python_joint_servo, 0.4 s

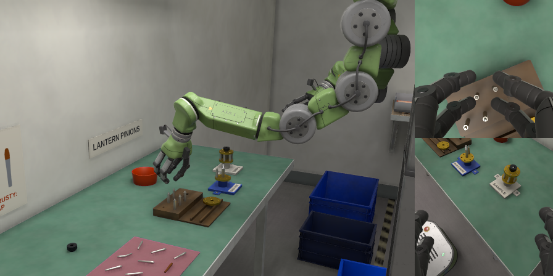R joints 66 -60 88 70 107 -147 44, 321 -317 1017, 52 52 -68, 76 -64 8, 126, tips 18 -74 147, 18 74 147, -18 74 147, -18 -74 147. L joints 8 1 41 58 42 -97 87, 616 221 911, 36 -17 -92, -41 -91 0, 19, tips 18 18 146, 18 -17 147, -18 -18 146, -18 17 146. Torso joints 805. Base. Camera 3 1413 1407, 36 -89 -27, -92 -38 2
right.servo_j([1.158, -1.043, 1.540, 1.229, 1.860, -2.558, 0.771])
right.gripper.move(0.126)
right.move_thumb(0.018, -0.074, 0.147)
right.move_index(0.018, 0.074, 0.147)
right.move_middle(-0.018, 0.074, 0.147)
right.move_ring(-0.018, -0.074, 0.147)
left.servo_j([0.146, 0.015, 0.718, 1.020, 0.734, -1.690, 1.516])
left.gripper.move(0.019)
left.move_thumb(0.018, 0.018, 0.146)
left.move_index(0.018, -0.017, 0.147)
left.move_middle(-0.018, -0.018, 0.146)
left.move_ring(-0.018, 0.017, 0.146)
torso.move(0.805)
base.move(0.000, 0.000, 0.000)

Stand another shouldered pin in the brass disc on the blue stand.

right.servo_j([1.159, -1.044, 1.541, 1.230, 1.860, -2.559, 0.771])
left.servo_j([0.169, 0.088, 0.604, 0.935, 0.690, -1.553, 1.390])
left.move_middle(-0.018, -0.017, 0.146)
